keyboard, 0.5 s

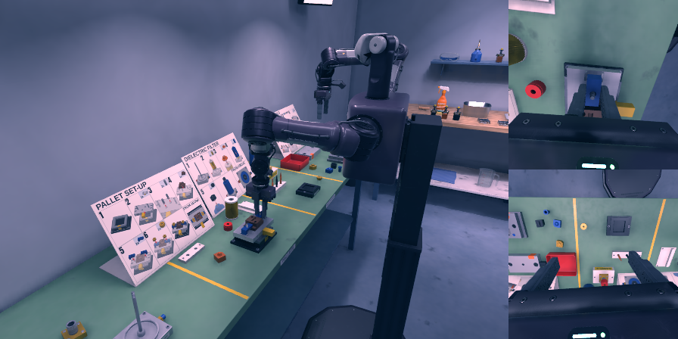R 331 387 1592, 0 100 0, -43 0 -90, 110. L 15 675 1138, -1 100 0, 86 1 -51, 21. Base. Camera 766, -1 39 92, 100 2 0

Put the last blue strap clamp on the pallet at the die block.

L> a1 f3 x12
